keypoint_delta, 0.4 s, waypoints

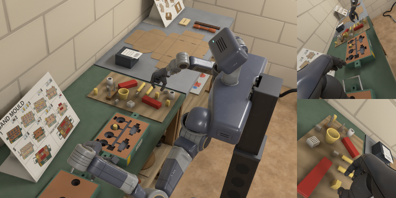R 131 1167 1603, 0 100 0, -87 0 49, 17, tips 15 24 124, 15 69 125, 6 44 74, -10 40 66, -21 39 59. L -127 1046 935, 2 98 17, -7 17 -98, 96, tips 15 12 123, 21 -106 124, 4 -106 125, -13 -107 122, -28 -104 102. Base. Camera 2109, 4 61 79, 100 -7 0

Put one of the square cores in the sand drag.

R500531500496499502504499498t500500500i501500500m500500500r500500500l500501500 L500500500 B500500500
